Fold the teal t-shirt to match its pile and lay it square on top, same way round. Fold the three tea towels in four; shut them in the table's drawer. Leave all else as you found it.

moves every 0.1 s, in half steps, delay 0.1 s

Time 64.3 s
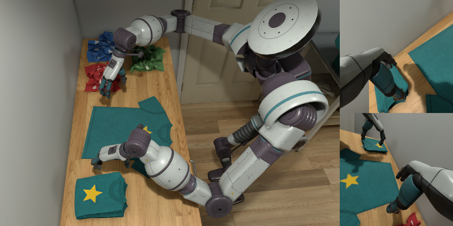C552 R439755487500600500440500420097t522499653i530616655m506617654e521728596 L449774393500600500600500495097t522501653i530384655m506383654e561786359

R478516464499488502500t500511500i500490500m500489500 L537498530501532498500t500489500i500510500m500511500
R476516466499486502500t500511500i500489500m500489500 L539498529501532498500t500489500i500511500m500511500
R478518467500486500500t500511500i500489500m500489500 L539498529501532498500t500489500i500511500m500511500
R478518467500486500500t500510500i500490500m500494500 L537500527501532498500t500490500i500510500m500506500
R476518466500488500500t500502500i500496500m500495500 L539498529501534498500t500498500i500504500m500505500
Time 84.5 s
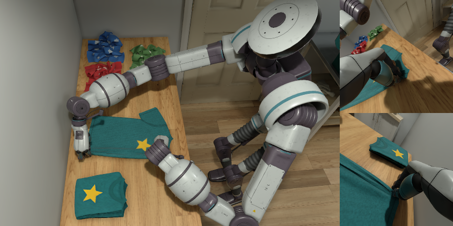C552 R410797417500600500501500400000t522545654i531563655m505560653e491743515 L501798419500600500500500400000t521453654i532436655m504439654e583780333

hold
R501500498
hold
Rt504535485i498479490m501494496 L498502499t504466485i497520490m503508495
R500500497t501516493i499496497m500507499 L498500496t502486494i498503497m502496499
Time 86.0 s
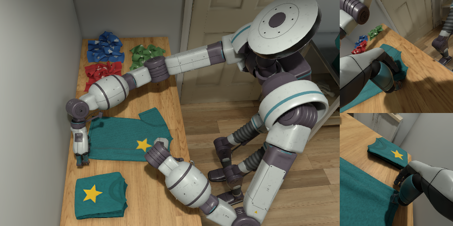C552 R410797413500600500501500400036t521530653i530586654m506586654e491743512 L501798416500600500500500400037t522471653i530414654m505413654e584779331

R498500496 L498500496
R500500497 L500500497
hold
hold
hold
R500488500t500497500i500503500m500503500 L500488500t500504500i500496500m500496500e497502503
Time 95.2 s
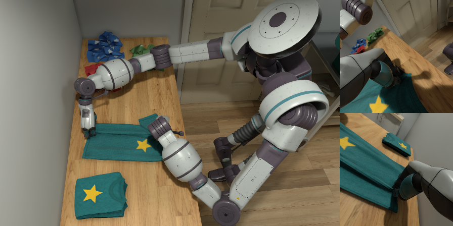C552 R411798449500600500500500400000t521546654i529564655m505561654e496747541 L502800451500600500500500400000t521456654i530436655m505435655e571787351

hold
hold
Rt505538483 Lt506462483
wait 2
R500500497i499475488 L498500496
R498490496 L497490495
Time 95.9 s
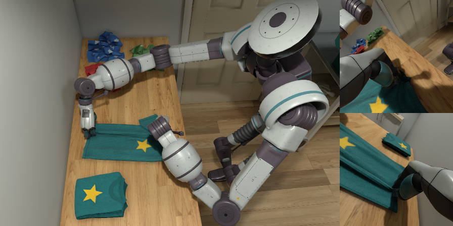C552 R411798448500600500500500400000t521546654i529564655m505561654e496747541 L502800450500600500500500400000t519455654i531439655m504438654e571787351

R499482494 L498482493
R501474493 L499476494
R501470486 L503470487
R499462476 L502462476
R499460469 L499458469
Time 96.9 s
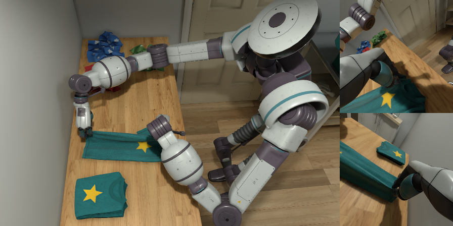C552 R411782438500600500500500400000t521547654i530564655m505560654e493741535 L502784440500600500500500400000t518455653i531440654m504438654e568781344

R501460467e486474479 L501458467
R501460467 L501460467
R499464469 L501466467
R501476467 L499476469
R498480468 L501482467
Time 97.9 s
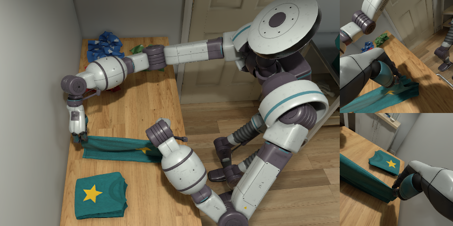C552 R411768422500600500501500400000t521547654i530564655m505560654e488732522 L502770424500600500500500400000t518455653i531440654m504438654e569772334

R501482467 L499482466
R501482467 L499482466
R501482467 L501482467e508492486
R501482467 L502482468
R500486477 L500486477
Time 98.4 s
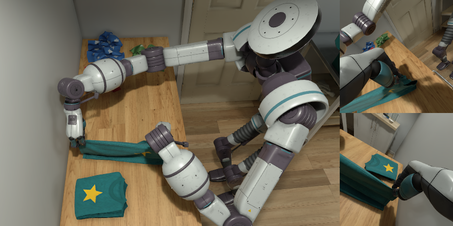C552 R411763412500600500500500400000t521547654i530564655m505560654e487729515 L502764414500600500500500400000t518455653i531440654m504438654e571769329

L499494489
hold
R499502502
hold
hold
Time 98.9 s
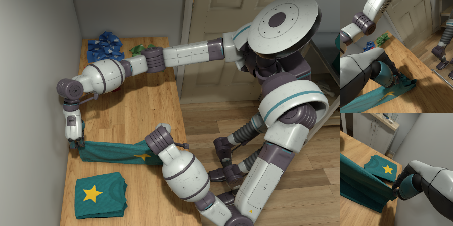C552 R411762411500600500500500400000t521547654i530564655m505560654e486728512 L502763412500600500500500400000t518455653i531440654m504438654e572768328

hold
hold
R500500500
hold
R500502500
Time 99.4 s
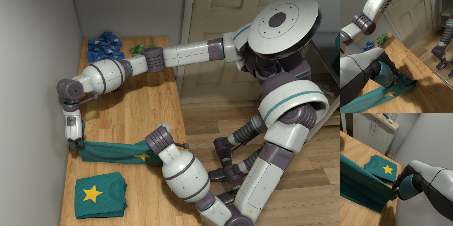C552 R411762410500600500501500400000t521547654i530564655m505560654e486728512 L502763412500600500500500400000t518455653i531440654m504438654e572768328

R501508506 L501508506
R501516511 L503516513
R500522516e500508516 L502522517
R499524517498500499500e500508516 L501522518500498500500
R499524520 L499524520
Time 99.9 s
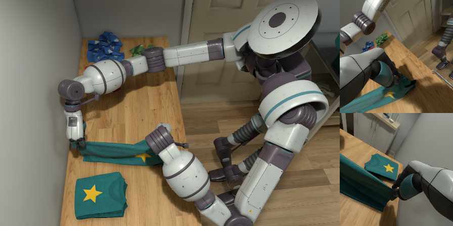C552 R411765412500600500501500400000t521547654i530564655m505560654e487729514 L502766414500600500500500400000t518455653i531440654m504438654e572769329

R500526523 L501526521
R501526524 L501528524
R500528526 L500528526
R500528526 L500526526
R500526526 L500526526
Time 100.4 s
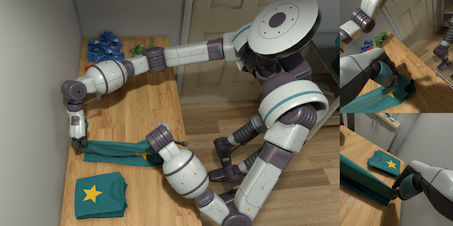C552 R411772418500600500500500400000t521547654i530564655m505560654e488733519 L502773421500600500501500400000t518455653i531440654m504438654e572773332

R501526524 L501526524
R500528526 L501528524
R500526526 L500526526
R500526526 L500526526
R500526526 L500526526
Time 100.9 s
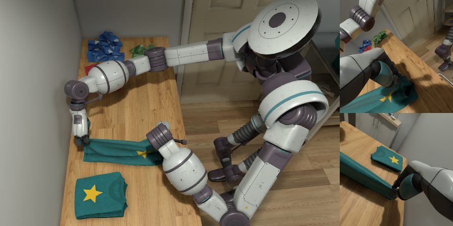C552 R411779425500600500500500400000t521547654i530564655m505560654e490737524 L502780427500600500501500400000t518455653i531440654m504438654e572777335

R500528526 L501528524
R500524526 L500526526
R500522526 L500522526
R500522526 L500520526
R500522526 L500520526
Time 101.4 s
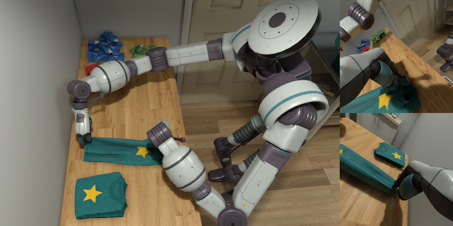C552 R411785431500600499500499400000t521547654i530564655m505560654e492741529 L502786434500600500501500400000t518455653i531440654m504438654e572780339

R500522526e504502521 L500522526
R500520526e504502521 L500522526
R499522527 L500522526
R500522526 L500520526
R499522527 L500520526
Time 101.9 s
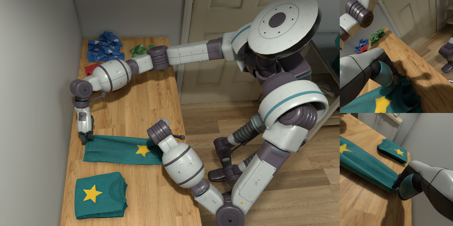C552 R411791438500600500501500400000t521547654i530564655m505560654e493743534 L502792440500600500501500400000t518455653i531440654m504438654e572783344

R500522526 L500522526
R500516526 L500518526
R500510523 L501512524
R500508523 L501508524
R501510521 L501508524
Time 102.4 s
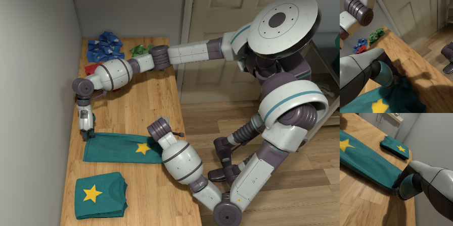C552 R411795444500600499500499400000t521547654i530564655m505560654e495745538 L502796447500600500501500400000t518455653i531440654m504438654e571786348

R500508523 L500508523
R501508521 L499506520
R500506516 L500504513
L501502506
hold
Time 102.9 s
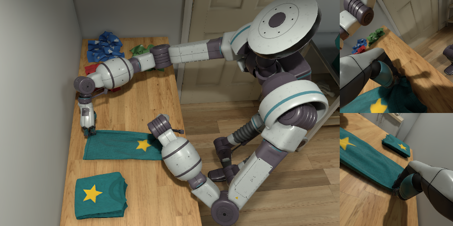C552 R411797449500600499500499400000t521547654i530564655m505560654e496747541 L502798451500600500501500400000t518455653i531440654m504438654e569787351

hold
hold
R500500503 L501500506
L500502510
R499500504 L500502510
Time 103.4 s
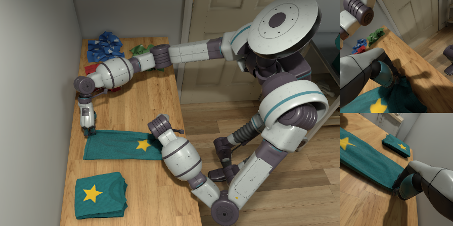C552 R411797449500600500500500400000t521547654i530564655m505560654e496747542 L502798452500600500501500400000t518455653i531440654m504438654e569787351

R499500504502500501500 L500500510
R499498504 L500500510502502501500
R500498503 L500500510
R500500503 L501502506
L500500503
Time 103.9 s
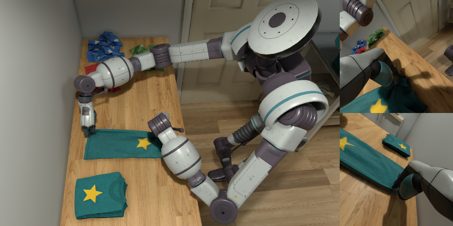C552 R411796450500600500500500400000t521547654i530564655m505560654e496746542 L502798454500600501500501400000t518455653i531440654m504438654e568788353

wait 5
L501502498
hold
hold
hold
R500500503t504533486i499479491m502493496 L497500503t507466486i498519491m503508495
R501500506t502514494i499497497m501506499 L498500506t505485494i499502498m501495499
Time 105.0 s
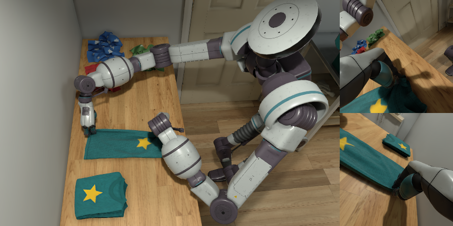C552 R411796450500600500500500400000t521547654i530564655m505560654e497746542 L502798454500600501500501400000t518455653i531440654m504438654e569788353

R499500507t501491499i501516501m500522502 L499500507498500499500t503508499i500483501m501482500
R499500507t501483500i503521500m500518501 L501500506t504517500i500478501m501484500
R499500507t501479501i502522500m500518501 L501500506t504520501i500478500m501481500
R501500506t500488500i501511499 L499500507t501512501m500489500
R501500506t500496500i500503500 L499500507t500503500i500495499m500494500
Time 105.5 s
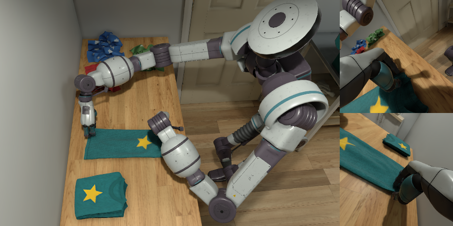C552 R411796452500600500500500400029t521533653i530584655m506581655e497746544 L502798456500600500500500400028t522467653i530418655m506419654e567788354

R501500506i500499500 L499500507
R499500507t500501500 L499500507i500501500
R499500507t500501500i500499500 L499500507
L501500506
R501500506 L501500506
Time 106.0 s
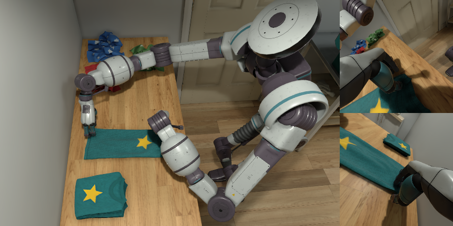C552 R411796454500600500500500400037t521529653i530587655m506586655e497747545 L502798457500600500500500400037t522470653i530414655m506413654e566788355

R501500506 L499498507
R499500507 L499498507
L499500504
hold
L500500500500498500500
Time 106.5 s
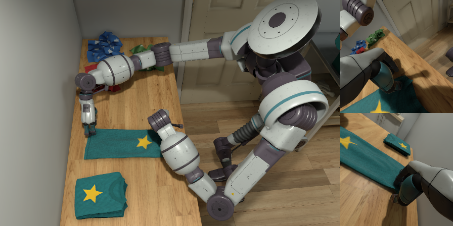C552 R411796455500600500500500400036t521530653i530586655m506586655e497747545 L502798459500600500500500400036t522470653i530414655m506413654e566788356

hold
hold
hold
R500486500t500497500i500503500m500503500 L498486499t500503500i500497500m500497500
R500472500 L500472500
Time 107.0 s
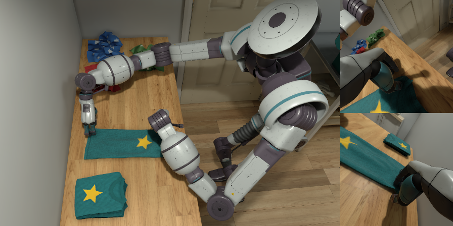C552 R411796455500600500500500400036t521530653i530586655m506586655e497747545 L502798459500600500501500400036t522470653i530414655m506413654e566788356

R500460500 L500462500e484492507
R500462500 L503464500500502500500
R499462502500500497500 L500464500
R502466501500502497500e494482508 L498464496500498500500
R516476503500512500500e506492531 L489474476500488500500
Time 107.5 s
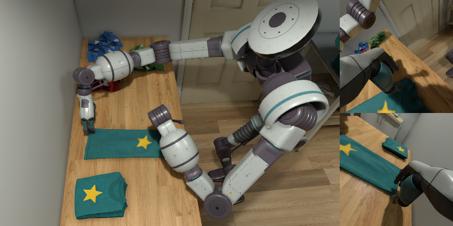C552 R411787455501600500500500400042t521527653i530589655m506589655e496743546 L502789459500600500500500400042t522473653i530411655m506410654e562786357

R531486507500522500500e520504552 L478484454500478500500
R541492510500528500500 L472488439500470500500
R542494508500530500500 L472488436500468500500
R542494508500530500500 L470488438500468500500
R541492507498530499500 L469490439500470500500
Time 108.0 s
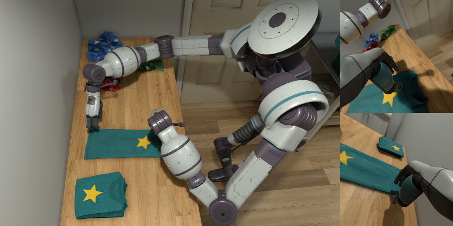C552 R419783457500600501479501402042t521527653i530589655m506589655e501744558 L496784446500600500522500402042t522473653i530411655m506410654e566784351

R539494509498530499500 L470490438499470502500
R539492509498528499500 L470490438499470502500
R542492508500528500500 L470490438497468500500
R542494508500530500500 L470490442500468500500
R544498499500532500500 L461498456500468500500
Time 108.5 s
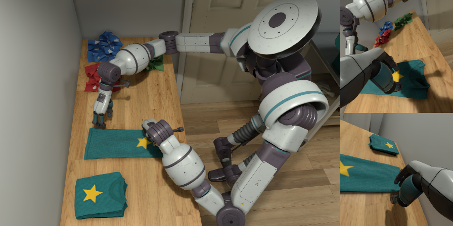C552 R429782459500600500455500411042t521527653i530589655m506589655e507745570 L488782430500600500548500412042t522473653i530411655m506410654e571782343

R547506492500532500500e520504526 L453506470500468500500
R550510486500532500500 L447510480499466502500
R548512488500532500500 L447510483499466502500
R551512487500532500500 L447510483499466502500
R551510487500532500500 L447510483499466502500
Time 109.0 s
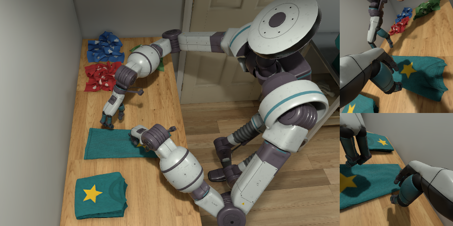C552 R440783457500600500433500426042t521527653i530589655m506589655e512747576 L477783424501600500569500428042t522473653i530411655m506410654e572782343

R551508487500532500500 L447510483499466502500e486510524
R551510485501532498500 L447510483499466502500
R551510485501532498500 L445508482499466502500
R547510486500530500500 L449508484499468502500
R531506494502520501500 L466506491499480502500
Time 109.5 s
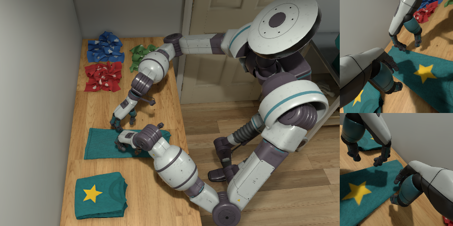C552 R455786453500600499413500450042t521527653i530589655m506589655e515753575 L462786418501600500589499454042t522473653i530411655m506410654e568784348

Re498500496
hold
hold
hold
hold
R501506496 L499508507
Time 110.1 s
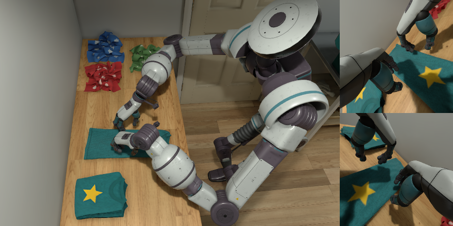C552 R457786453500600500411500455042t521527653i530589655m506589655e515755574 L459786418501600500591499459042t522473653i530411655m506410654e566784350

R502514494 L497516513
R502520494 L496522517502498501500
R501518496 L495520516
R502516494 L497520516
R502518494 L496520515
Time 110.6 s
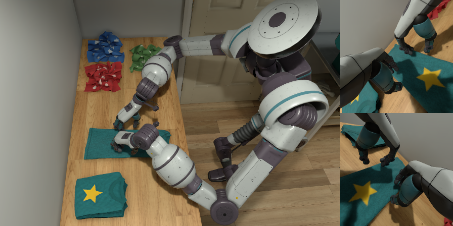C552 R457790452500600500411500455042t521527653i530589655m506589655e516756573 L459790421500600500592500460042t522473653i530411655m506410654e567786352

R503522497 L497524510
R500526500 L499526504
R500526500 L500526500
R500524500 L501526498
R502516501 L500516500
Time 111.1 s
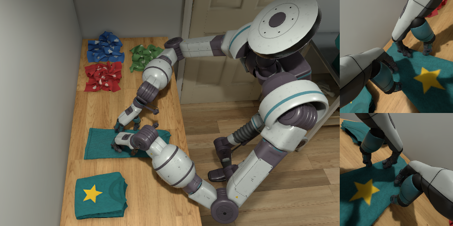C552 R458795451500600500411500455042t521527653i530589655m506589655e517759572 L458796423500600500592500460042t522473653i530411655m506410654e568788354

hold
R500502500
hold
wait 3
L500502500
R500504500 L500506500
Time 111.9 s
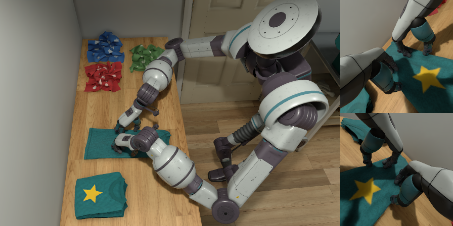C552 R458797451500600500411500455042t521527653i530589655m506589655e518760572 L458798423500600500592500460042t522473653i530411655m506410654e569789354

R500506500 L500508500
R500506500 L500508500
R500504500 L500508500
R500506500 L500508500
L498508499
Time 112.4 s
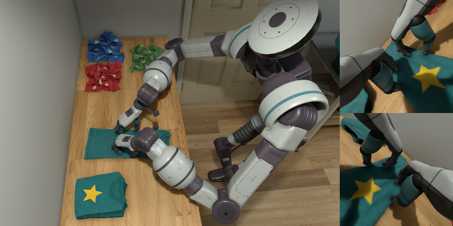C552 R458798451500600500411500455042t521527653i530589655m506589655e518760572 L458799423500600500592500460042t522473653i530411655m506410654e570789354

R500506500
Rt500499501 Lt499500501m500500501
hold
Li500499500
Ri499500500m499501500 L500508500
hold
R499506502t500505500i500496500m500497500 Lt499496500i500503500m500504500
R499508502t500507499i501495500m500495500 Lt499494500i500505500m500506500
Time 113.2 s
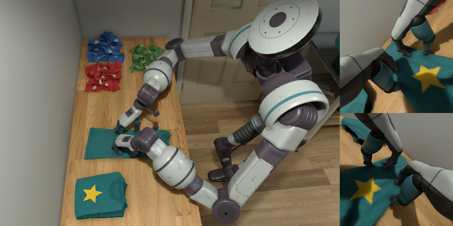C552 R458798451500600500411500455042t521527654i529589655m505589654e518760572 L458799423500600500592500460042t522473654i530411655m506411655e570789354

Ri501494500
Rt500505500i500494500m500495500 Lt500493499i500505500m500506499
Ri500494500m500495500 L498506499t500493499i500505500m500506500
R500508500t500503500i500494500m500495500 L498508499i500505500
Rt500505500i500494500m500495500 Li500505500m500505500
